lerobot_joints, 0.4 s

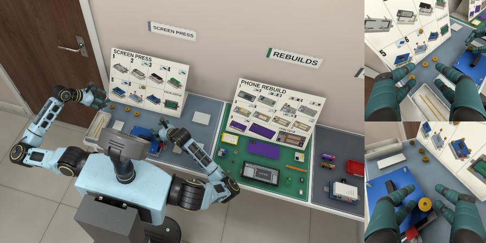R joints 31 35 -50 123 -135 61 -86, 445 24 66, 39 66 -64, 86 -51 0, 37, tips 19 -27 131, 19 26 131, -19 27 131, -19 -27 131. L joints -11 66 25 118 -83 67 -118, 478 314 169, 54 -54 -64, -71 -71 1, 37, tips 19 27 131, 19 -27 131, -19 -27 131, -19 27 131. Torso joints 674. Base. Camera -315 -275 1399, 53 12 -84, 27 -96 3
{"right_j1.pos": 30.9, "right_j2.pos": 34.5, "right_j3.pos": -49.8, "right_j4.pos": 123.3, "right_j5.pos": -134.7, "right_j6.pos": 60.6, "right_j7.pos": -85.8, "right_grip.pos": 33, "right_thumb_x.pos": 18.7, "right_thumb_y.pos": -26.9, "right_thumb_z.pos": 131.4, "right_index_x.pos": 18.6, "right_index_y.pos": 26.5, "right_index_z.pos": 130.9, "right_middle_x.pos": -18.6, "right_middle_y.pos": 27.4, "right_middle_z.pos": 131.3, "right_ring_x.pos": -18.6, "right_ring_y.pos": -27.5, "right_ring_z.pos": 131.2, "left_j1.pos": -11.1, "left_j2.pos": 66.0, "left_j3.pos": 24.9, "left_j4.pos": 117.7, "left_j5.pos": -83.0, "left_j6.pos": 66.8, "left_j7.pos": -118.2, "left_grip.pos": 33, "left_thumb_x.pos": 18.6, "left_thumb_y.pos": 26.7, "left_thumb_z.pos": 131.3, "left_index_x.pos": 18.6, "left_index_y.pos": -26.9, "left_index_z.pos": 131.2, "left_middle_x.pos": -18.6, "left_middle_y.pos": -26.8, "left_middle_z.pos": 131.4, "left_ring_x.pos": -18.6, "left_ring_y.pos": 26.9, "left_ring_z.pos": 131.3, "t1.pos": 673.5, "forward.pos": 0.0, "left.pos": 0.0, "turn_left.pos": 0.0}

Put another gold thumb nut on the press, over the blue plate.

{"right_j1.pos": 31.5, "right_j2.pos": 34.7, "right_j3.pos": -49.4, "right_j4.pos": 123.9, "right_j5.pos": -134.1, "right_j6.pos": 61.4, "right_j7.pos": -85.5, "right_grip.pos": 34, "right_thumb_x.pos": 18.7, "right_thumb_y.pos": -27.3, "right_thumb_z.pos": 131.4, "right_index_x.pos": 18.6, "right_index_y.pos": 27.3, "right_index_z.pos": 131.0, "right_middle_x.pos": -18.6, "right_middle_y.pos": 27.5, "right_middle_z.pos": 131.2, "right_ring_x.pos": -18.6, "right_ring_y.pos": -28.5, "right_ring_z.pos": 131.3, "left_j1.pos": -3.5, "left_j2.pos": 70.6, "left_j3.pos": 11.7, "left_j4.pos": 116.6, "left_j5.pos": -82.0, "left_j6.pos": 60.7, "left_j7.pos": -118.4, "left_grip.pos": 33, "left_thumb_x.pos": 18.6, "left_thumb_y.pos": 26.3, "left_thumb_z.pos": 131.3, "left_index_x.pos": 18.6, "left_index_y.pos": -26.2, "left_index_z.pos": 131.1, "left_middle_x.pos": -18.6, "left_middle_y.pos": -26.4, "left_middle_z.pos": 131.3, "left_ring_x.pos": -18.6, "left_ring_y.pos": 26.2, "left_ring_z.pos": 131.1, "t1.pos": 673.6, "forward.pos": 0.0, "left.pos": 0.0, "turn_left.pos": 0.0}
